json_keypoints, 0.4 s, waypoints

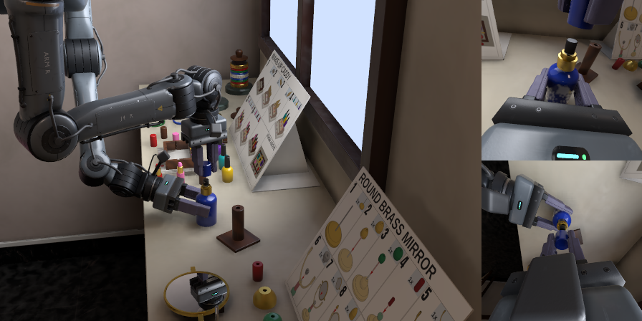R 312 -64 155, 0 0 -100, 92 38 0, 26. L 312 -60 51, 92 -29 -25, -30 -96 0, 50. Base. Camera 218 -1304 799, 13 88 -45, 99 -15 -1
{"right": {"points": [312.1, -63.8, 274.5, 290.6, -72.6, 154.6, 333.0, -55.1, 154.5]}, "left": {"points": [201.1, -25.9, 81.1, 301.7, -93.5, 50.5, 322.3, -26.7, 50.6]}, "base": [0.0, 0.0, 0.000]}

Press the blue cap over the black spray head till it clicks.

{"right": {"points": [312.8, -60.1, 263.6, 302.6, -63.7, 143.6, 322.0, -55.7, 143.6]}, "left": {"points": [200.7, -26.5, 81.3, 302.8, -89.4, 50.7, 320.4, -32.3, 50.8]}}
